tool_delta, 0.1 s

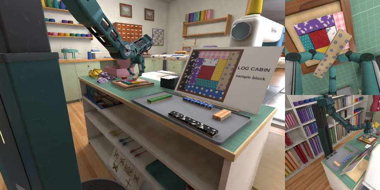R -31 183 1019, 5 99 12, 98 -3 -20, 35, tips 0 -32 137, 20 11 135, -20 11 135. Base. Camera 261, 0 31 95, 100 1 0

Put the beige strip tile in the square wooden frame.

R467502505501488533485t500505497i499497499m500497499 B500500500
